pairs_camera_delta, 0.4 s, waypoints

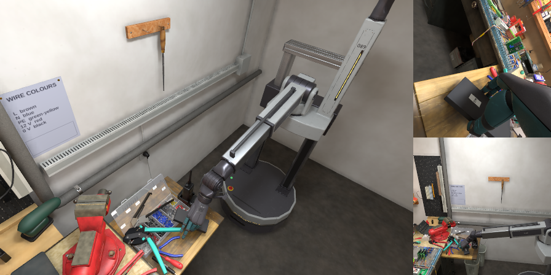R -58 384 1050, -38 56 74, -21 72 -66, 56, tips 14 8 125, 23 80 124, 3 78 124, -16 133 102, -36 117 86. Camera 1037, 11 -74 -66

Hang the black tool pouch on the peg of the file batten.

position x=+22 y=-21 z=-15 rotation rx=+1.6 ry=-11.0 rz=+10.4 grip=-15 thumb thumb_x=-1 thumb_y=+7 thumb_z=+0 index index_x=+0 index_y=-4 index_z=+0 middle middle_x=+0 middle_y=-5 middle_z=-1 ring ring_x=+0 ring_y=-1 ring_z=+1 little little_x=+0 little_y=+0 little_z=+0
